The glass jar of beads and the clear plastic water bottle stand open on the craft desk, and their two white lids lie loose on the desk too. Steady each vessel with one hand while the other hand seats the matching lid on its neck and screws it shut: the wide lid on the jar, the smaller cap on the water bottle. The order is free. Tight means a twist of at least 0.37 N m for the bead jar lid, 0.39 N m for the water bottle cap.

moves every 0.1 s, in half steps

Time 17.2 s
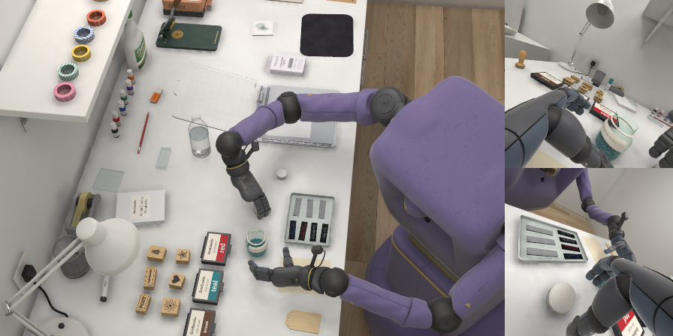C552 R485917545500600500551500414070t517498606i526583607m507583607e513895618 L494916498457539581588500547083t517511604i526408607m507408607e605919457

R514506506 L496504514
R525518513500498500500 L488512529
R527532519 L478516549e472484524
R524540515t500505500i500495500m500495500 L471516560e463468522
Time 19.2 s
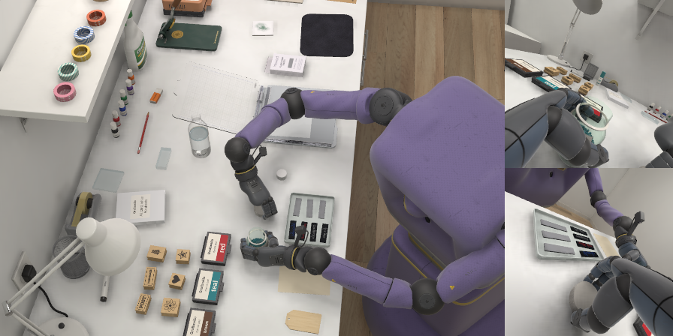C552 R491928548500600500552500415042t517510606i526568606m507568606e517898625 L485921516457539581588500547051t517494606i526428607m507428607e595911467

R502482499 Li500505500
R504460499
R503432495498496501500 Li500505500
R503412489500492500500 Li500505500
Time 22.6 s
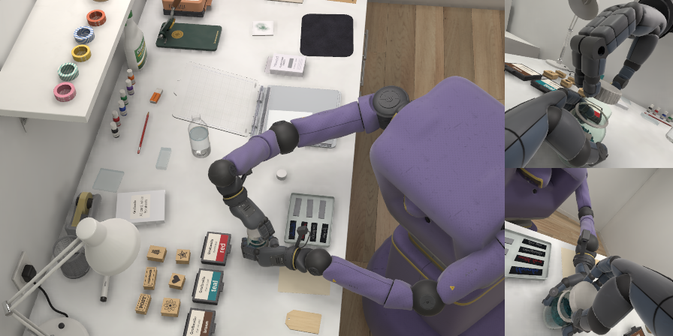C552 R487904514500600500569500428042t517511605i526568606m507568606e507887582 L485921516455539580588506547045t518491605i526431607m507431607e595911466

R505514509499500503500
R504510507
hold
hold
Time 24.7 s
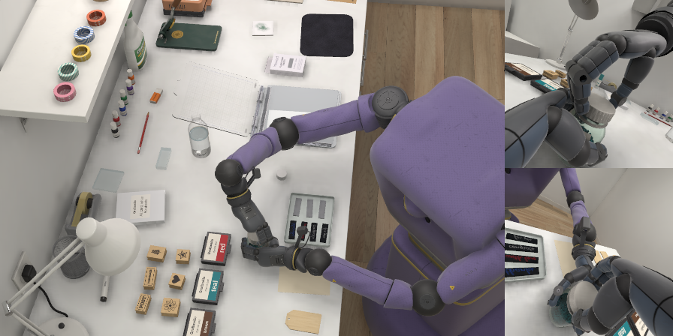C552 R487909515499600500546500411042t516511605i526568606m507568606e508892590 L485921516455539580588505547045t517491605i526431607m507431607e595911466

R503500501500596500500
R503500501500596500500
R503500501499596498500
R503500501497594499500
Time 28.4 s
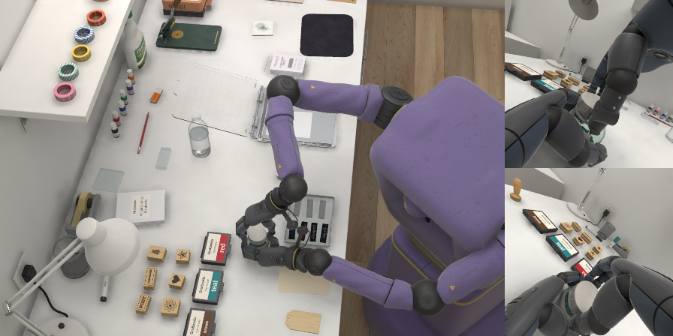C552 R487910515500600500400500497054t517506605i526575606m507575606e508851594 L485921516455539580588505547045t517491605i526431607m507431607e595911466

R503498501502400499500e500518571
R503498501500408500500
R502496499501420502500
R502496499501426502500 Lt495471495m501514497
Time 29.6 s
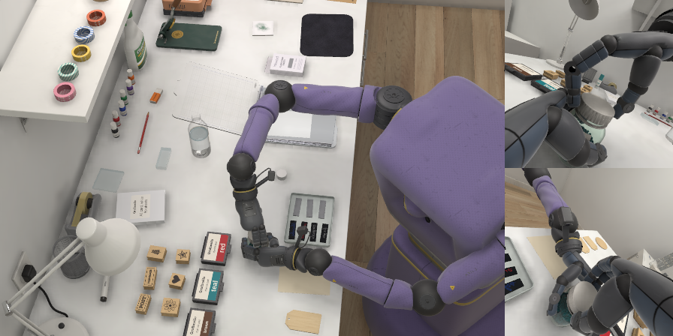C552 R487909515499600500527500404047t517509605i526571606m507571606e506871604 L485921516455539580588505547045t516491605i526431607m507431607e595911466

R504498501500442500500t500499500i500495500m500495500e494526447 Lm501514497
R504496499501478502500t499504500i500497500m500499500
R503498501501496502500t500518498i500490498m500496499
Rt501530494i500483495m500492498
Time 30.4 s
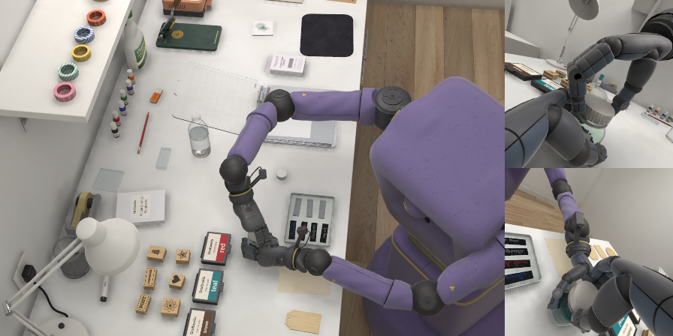C552 R487910515500600500535500406042t517511606i526569606m507569606e506874602 L485921516455539580588505547045t517491605i526431607m507431607e595911466

R503502501498578501500
R503502501498578501500
R502502499500574500500e504482520
R502502499500574500500
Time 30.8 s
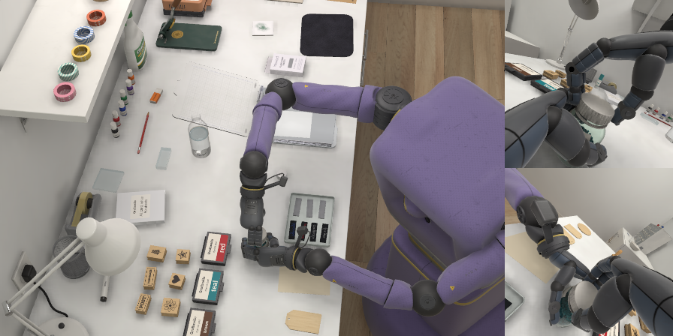C552 R487910515499600500487500401042t517511606i526569606m507569606e507871610 L485921516455539580588505547045t516491605i526431607m507431607e595911466

R502502499500578500500e499510498
R500502500497580499500
R500502500498576501500
R502502499500566500500
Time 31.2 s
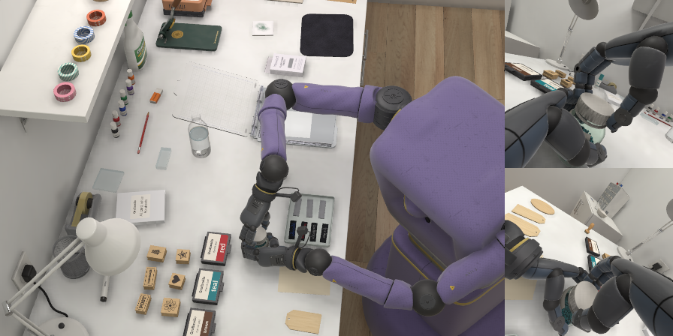C552 R487910515500600500431500427042t516511606i526569606m507569606e506872608 L485921516455539581588505547045t516491605i526431607m507431607e595911466

R501502502500560500500
R501502502500558500500t505532491 Lt499472495
R501502502500558500500
R499502504500558500500
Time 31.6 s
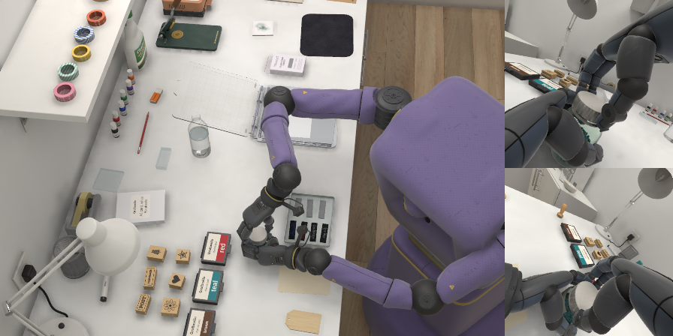C552 R487910514500600499410500456042t515511605i526569607m507569607e505872601 L485921517456539581589506546040t512489605i526433606m507433606e595911466

R499502504501546502500 Lt503474496
R499502504503524501500
Rt509532492
hold
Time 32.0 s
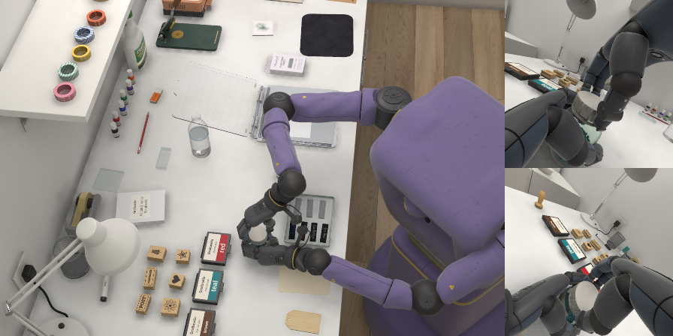C552 R487910514500600500402499479042t512512605i526569607m507569607e505872596 L485921517456539581589506545039t513488605i526434606m507434606e595911466

hold
R499502504500484500500t511532492 Lt504475496
R499500504501464502500t509525495i500483495m500491498 Lt503481498i500517495m500508499
R497498505503458501500t502509499i500494499m500497499e503498535 Lt500493500i500506499m500503500
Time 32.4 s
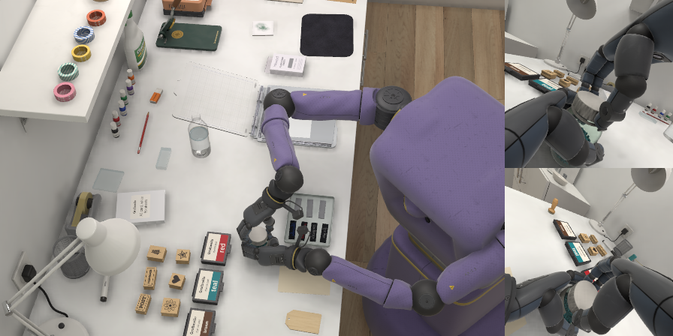C552 R487910515500600500408499462042t517511605i526569607m507569607e505872600 L485921517456539581589506546040t514489605i526433606m507433606e595911466

R499498503503460501500t496499500i500501500m500501500 Lt499501500i500499500m500499500
R501498502501476502500t494497499i500503500m500503500 Lt498502500i500497500m500497500
Rt494496499i500504500m500504500 Lt498503500i500495500m500495500e496488493
Rt499485499i500516500m500514500 Lt500515500i500484500m500482500
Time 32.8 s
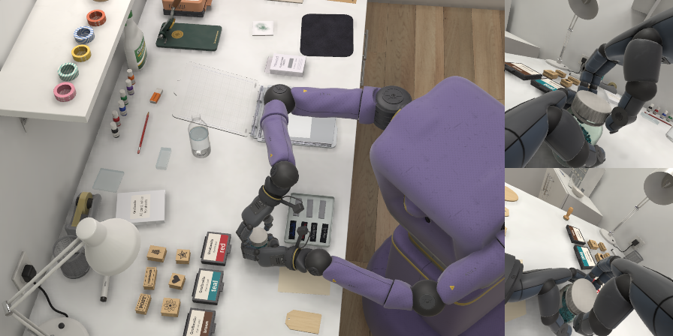C552 R487910515499600500414499449051t512507605i526574607m507574607e506872604 L485921516455539580588506547050t513494605i526428606m507428606e595911465

R503492501500500500500t502488500i500517499m500511500 Lt503522497i500479500m500476498
R503476503t504492501i500509500m500507500 Lt504518498i500483500m500482500e494486494
R501458510498502501500t503499501i500501500 Lt503507499
R499454542494510500500 Lm500497500
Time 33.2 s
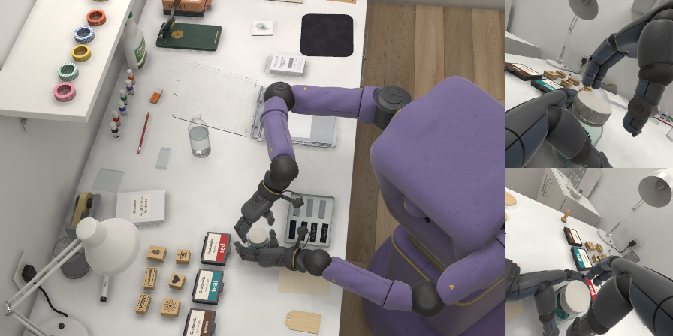C552 R487905517499600499413499450072t516497606i526584607m507584607e506870605 L485921516455539580588506547083t517513603i526408606m507408606e594909464

R497456576487520500500t501495500i500505500m500505500 L506498498t500498501e496488493
R496468598482528502500 L513496488e501482477
R494480605479530500500 L522492470e510486459
R494488607481530500500 L534486447503498501500e528500443
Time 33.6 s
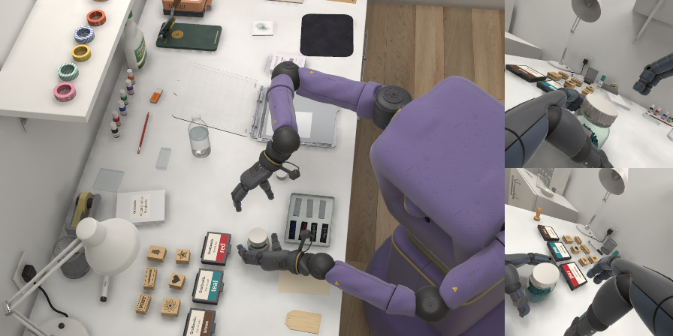C552 R485899538497599486405493469081t517492605i526589607m507589607e512870624 L487921511455539580588506547083t517511604i526408606m507408606e596907459

R493490609481530500500 L544480427507494502500e544512435
R493488609481530500500 L552472418513490506500
R494488607481530500500 L554466420518484509500
R489490609481530500500 L552462418520482508500
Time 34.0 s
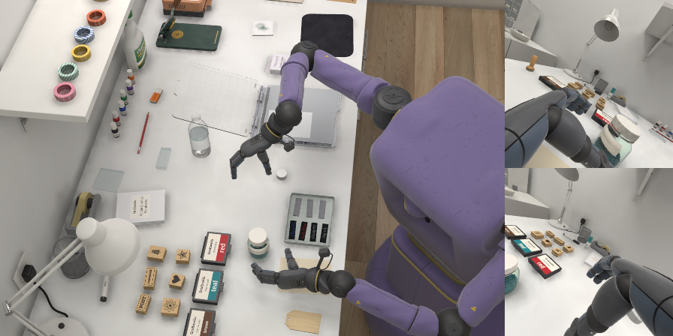C552 R483897558493596474401490490082t517492605i526589607m507589607e526871646 L496916496447530579584505554083t517511604i526408606m507408606e608914447

R484488606482530502500 L550458419520480508500
R477488604482530502500 L550456421520480510500
R470488602481530500500 L550458421520482510500
R461488601481530500500e560506536 L542458421516484510500
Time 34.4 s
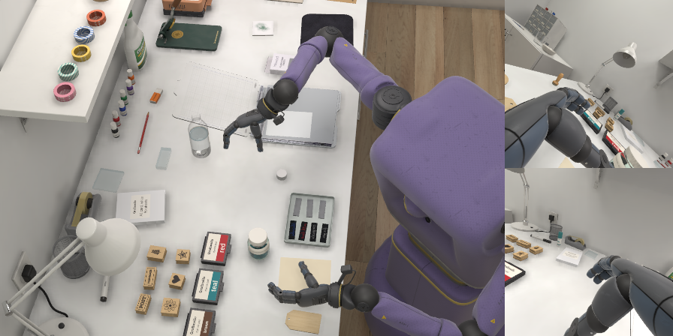C552 R477895583485591462402490517082t517492605i526589607m507589607e544870661 L507905476433514573574501567083t517511604i526408606m507408606e621922443

R458488598482530502500e548510525 L530462436513486506500
R455490596481530500500e543510522 L507480470
R455488596481530500500 L489498506503498501500
R453490597482530502500 L487506512
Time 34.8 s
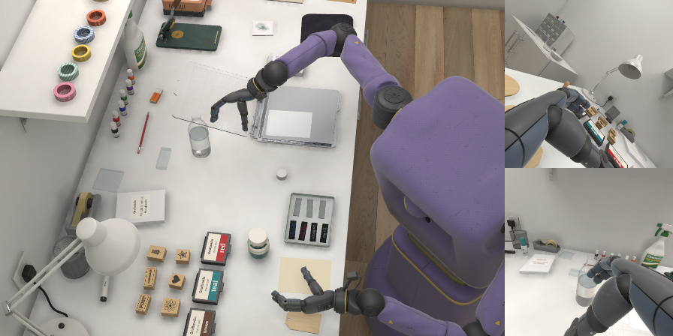C552 R468893602476586454407494537082t517492605i526589607m507589607e554872666 L508902471430509570571500571083t517511604i526408606m507408606e624924442

R455488594482530502500 L496500508
R450494587482528502500
R445502572485524500500 L503498501
R454512534492514501500
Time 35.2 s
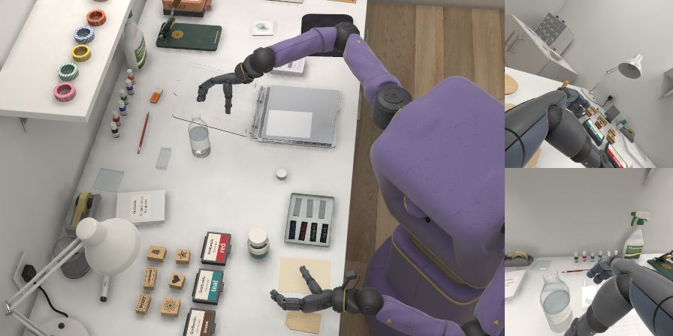C552 R455893621465579450417499556082t517492605i526589607m507589607e557872667 L507903472430509570571500571083t517511604i526408606m507408606e623924443

R469516495
R487512485500502500500
R498502492
hold
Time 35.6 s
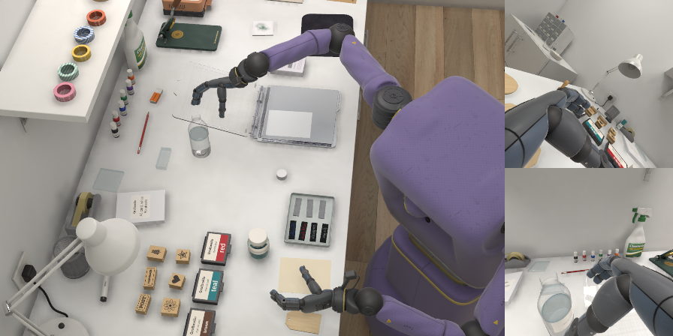C552 R452896619465579450418500557082t517492605i526589607m507589607e553872665 L507903472430509571571500571083t517511604i526408606m507408606e623924443

hold
L502498499
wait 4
R497506490t500504501i500496500m500496500
R489518478t500508502m500498500
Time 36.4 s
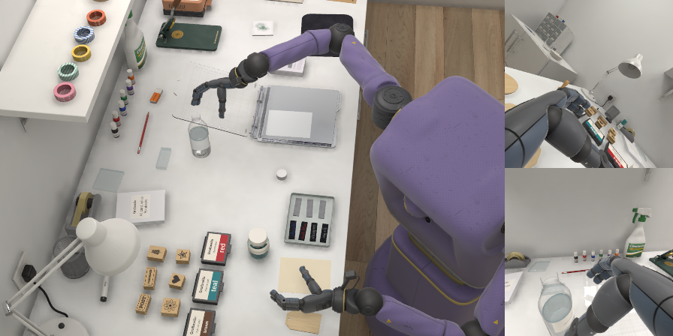C552 R451896618465579450418500557081t517492605i526588607m507588607e553872665 L507903472430509570571500571083t517511604i526408606m507408606e623924443

R479530461t500503501m500497500
R472536450t500507501i500496500
R472534452t500498500i500500499m500501500
R476528459t500504500i500496500m500498500
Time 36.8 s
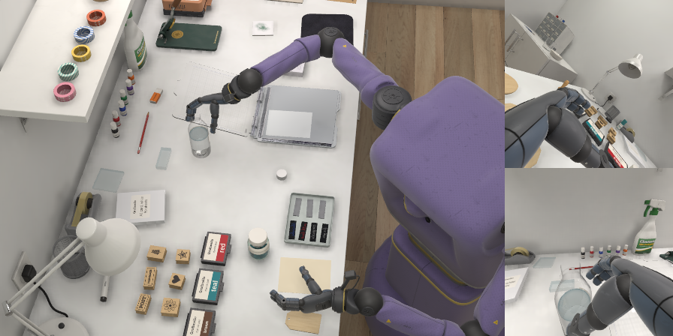C552 R445904609465579450418500557071t517499607i526585607m507585607e544872661 L507903472430509570571499571083t517511604i526408606m507408606e623924443

R485520471t500501499i500495500m500495500
R489512480t500508499i500488500m500488500
R494504489t500508499i500488500m500488500
Rt500510500i500488500m500488500
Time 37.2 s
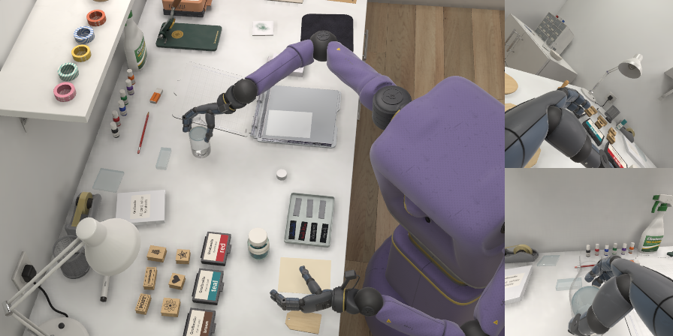C552 R442908605465579450418500557055t517504606i526575607m507575607e540872658 L507903472430509571571500571083t517511604i526408606m507408606e623924443

Rt500497500i500488500m500495500
Rt500496500i500495500m500502500
Ri500495500
Ri500495499
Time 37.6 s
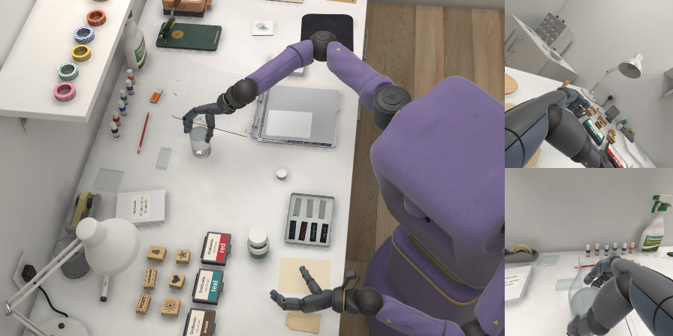C552 R442908605465579450418500557056t517500605i526571607m507571607e540872658 L507903472430509570571500571083t517511604i526408606m507408606e623924443

hold
hold
Ri500495500
hold
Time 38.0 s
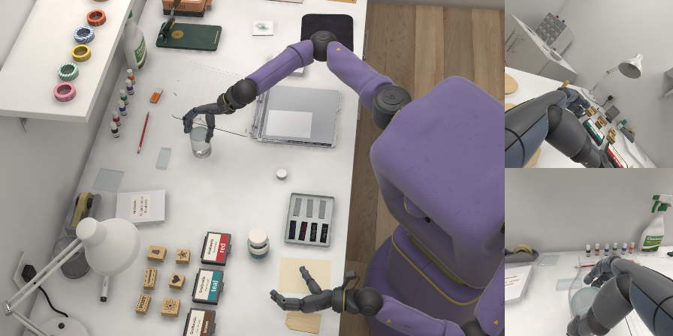C552 R442908605465579450418500557056t517500605i526571607m507571607e540872658 L507903472430509570571499571083t517511604i526408606m507408606e623924443

Ri500498500
Rt500511501i500493499m500496499
Rt501521500i500486497m500492499
Rt501528498i500482495m500489498
